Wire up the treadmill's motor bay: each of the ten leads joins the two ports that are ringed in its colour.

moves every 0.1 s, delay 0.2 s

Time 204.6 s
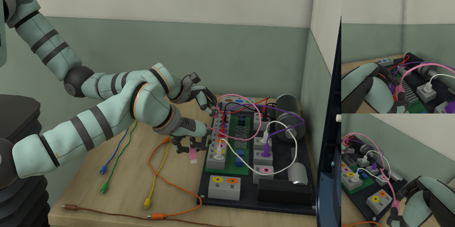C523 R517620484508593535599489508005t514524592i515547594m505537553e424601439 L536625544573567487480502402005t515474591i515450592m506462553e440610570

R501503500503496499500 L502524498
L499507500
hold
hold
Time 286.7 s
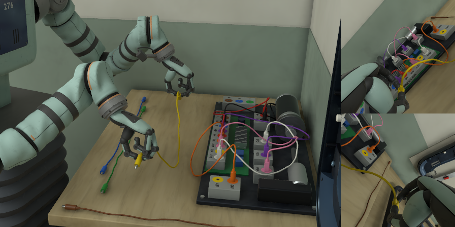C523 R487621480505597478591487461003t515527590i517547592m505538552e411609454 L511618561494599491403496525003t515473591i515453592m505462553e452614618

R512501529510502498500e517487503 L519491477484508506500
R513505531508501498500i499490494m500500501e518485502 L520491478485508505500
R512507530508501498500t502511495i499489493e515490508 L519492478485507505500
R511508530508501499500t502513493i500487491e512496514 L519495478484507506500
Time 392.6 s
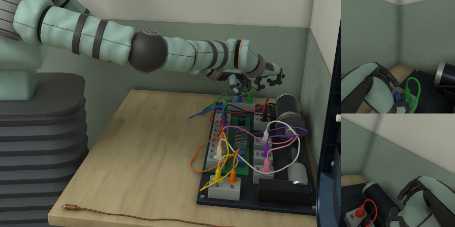C523 R573616574513590542594476523011t515523590i514556591m505536562e488569506 L564636626556570456433507426013t514479592i514443592m505463560e450610648

L481452508507506504500t501496494
L481456507504505502500t503495492
L488490500500500499500t504497490i499494500 B500500500
L489493500499499498500t504506490i499490500
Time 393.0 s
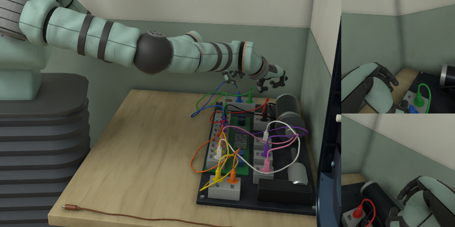C523 R577618574512590542595477523011t515523590i514556591m505536562e488568504 L561628629548578461428510431018t509484597i514443591m505464562e448610654

Lt504509492
Lt503509493
R495498500 Lt503509492
hold
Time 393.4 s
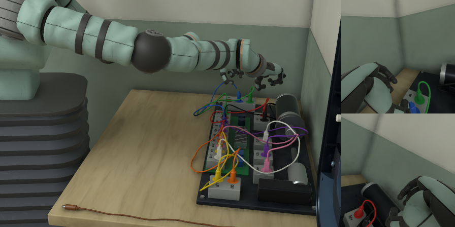C523 R574616574513590542594476523011t515523590i514556591m505536562e488568504 L560630628551578463429512430024t512485594i513434592m505464562e449610652

L490483501t503508493
L490483501
L491483501
L492484501
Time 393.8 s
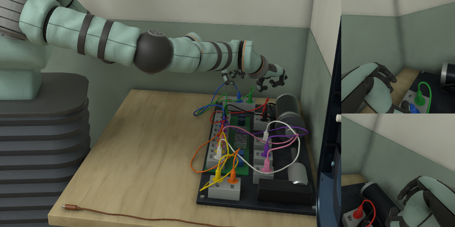C523 R575616574512590542594476523011t515523590i514556591m505536562e488568504 L560631628550578463429512430027t513488593i513433591m505464562e449610652

L492485501t503507493
L492485501
L492485501t503507493
L493485501
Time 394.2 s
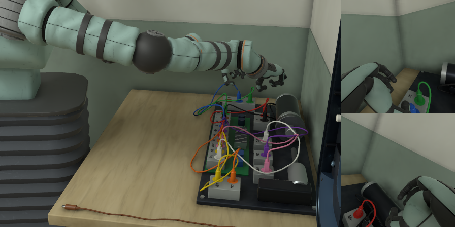C523 R575616574512590542594476523011t515523590i514556591m505536562e488568504 L561631628550578463429512430028t513489592i513433591m505464562e449610651

L493486501
L491480501
L488464501499502501500
L484448501500503502500t503506493e508491509
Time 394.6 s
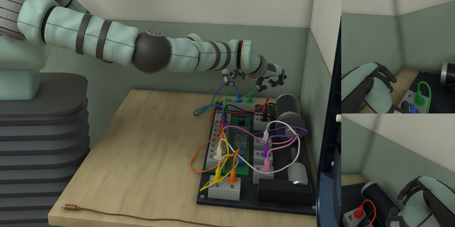C523 R575616574512590542594476523011t515523590i514556591m505536562e488568505 L561631628550578462429512430028t513490591i513433591m505464562e449610651

L493495499500500499500i500499500
L493499499t505507491
Lt499500498
Lt498499500
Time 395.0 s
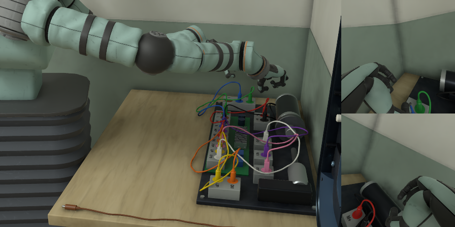C523 R574615574513590542594476523011t515523590i514556591m505536562e488568504 L560629628551578464430514430030t515491591i513433591m505464562e449610651

L507505501
Lt499499500
L499490500501500501500
L495474499501501501500
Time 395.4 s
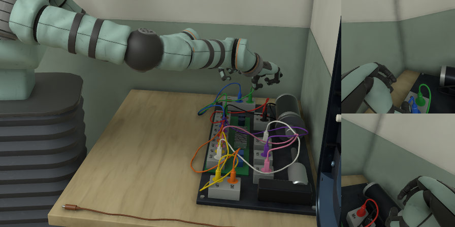C523 R573616574512590542594476523011t515523590i514556591m505536562e488569506 L559628628550578463429512430029t513490591i513432591m505464562e450609651

L492468498503503502500
L490470499505504504500
L494479500504503504500
L498491500502502502500
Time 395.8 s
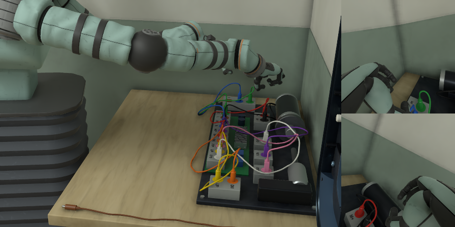C523 R573615574513590542594476523011t515523590i514556591m505536562e488569506 L557618628547581464427513433029t513489591i513432591m505464562e452607652

hold
hold
hold
hold
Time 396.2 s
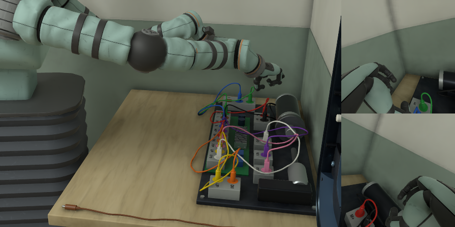C523 R573616574513590542594476523011t515523590i514556591m505536562e488569506 L557615628544583466425513435029t513489591i513432591m505464562e453607652

hold
L499498499
hold
hold
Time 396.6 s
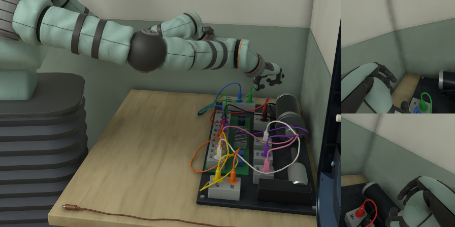C523 R573615574513590542594476523011t515523590i514556591m505536562e488569506 L556615628544583466425513435029t513489591i513432591m505464562e453607652

hold
B500500498
B499500490
L499498500 B497500477
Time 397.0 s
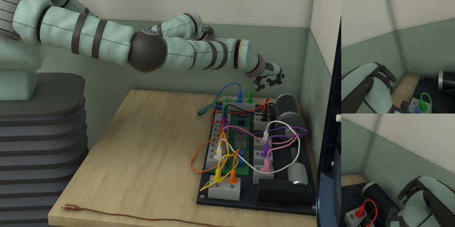C523 R573616574513590542594476523011t515523590i514556591m505536562e488569505 L557615628544583465425513435029t513489591i513432591m505464562e453607652

B494501462
B493501450
B492501440
B491502433
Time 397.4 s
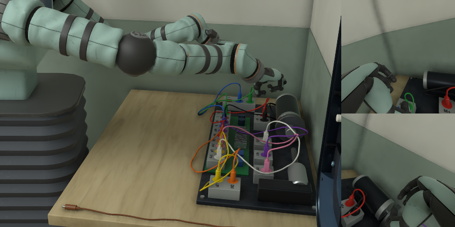C523 R571616556517590540596476512011t515523590i514556591m505536562e478569496 L560615611540583461418512444029t513489591i513432591m505464562e459607646

B490502429
B490502428
B490501430
B491501436
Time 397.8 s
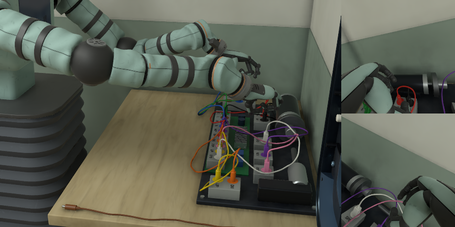C523 R559616520525590536597476492011t515523590i514556591m505536562e456569482 L560615577531583454408513462029t513489591i513432591m505464562e469607632

B492501445
B494501457
B496501471
B498501485
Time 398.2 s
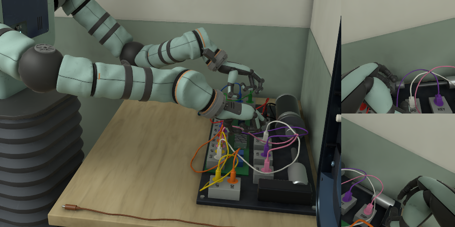C523 R544615494531590531594476475011t515523590i514556591m505536562e436569474 L554615549522583449403513478029t513489591i513432591m505464562e475606620

hold
hold
hold
hold
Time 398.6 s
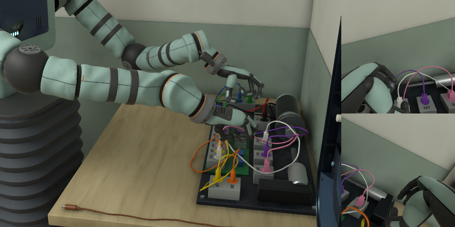C523 R541616491532590530593476473011t515523590i514556591m505536562e433569473 L554615546521583448403513481029t513489591i513432591m505464562e476606618

hold
hold
hold
R498498501500501501500t500499500i500501500
